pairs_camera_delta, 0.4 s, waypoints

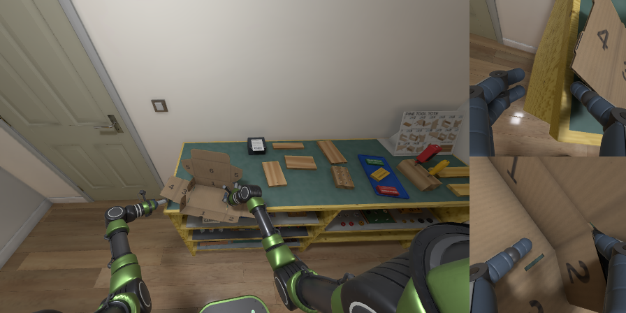R -30 191 957, -25 -10 96, 65 -75 9, 50, tips 0 -28 143, 12 38 147, -12 41 146. L -408 243 918, 8 2 100, 97 -24 -7, 54, tips 0 36 145, 12 -35 146, -12 -35 146. Base. Camera 840, 0 -71 -71

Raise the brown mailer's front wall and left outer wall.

R: position x=+2 y=+11 z=+11 rotation rx=-0.4 ry=+1.7 rz=-1.4 grip=+5 thumb thumb_x=+0 thumb_y=-8 thumb_z=+2 index index_x=+0 index_y=-4 index_z=+0 middle middle_x=+0 middle_y=-2 middle_z=+1 | L: position x=+34 y=-20 z=-18 rotation rx=-5.0 ry=+10.8 rz=-5.2 grip=-1 thumb thumb_x=+0 thumb_y=+1 thumb_z=+0 index index_x=+0 index_y=+1 index_z=+0 middle middle_x=+0 middle_y=+0 middle_z=+0 | base forward=+0 left=+0 turn_left=+0.0
